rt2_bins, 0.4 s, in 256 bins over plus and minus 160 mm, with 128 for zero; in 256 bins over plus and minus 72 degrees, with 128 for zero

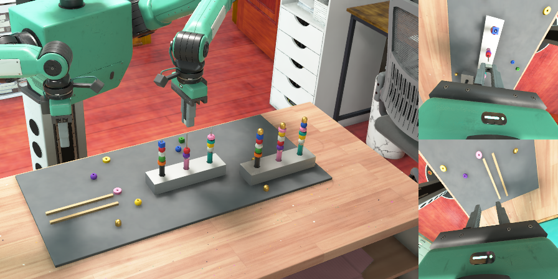R 487 -328 208, 1 1 -100, 85 -52 0, 35. L 617 -34 201, 0 -1 -100, -97 24 -1, 14. Camera 1613 -985 1035, -58 60 -54, 70 71 4

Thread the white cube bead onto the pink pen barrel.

0 128 128 128 128 128 128 173 128 128 123 128 128 129 228
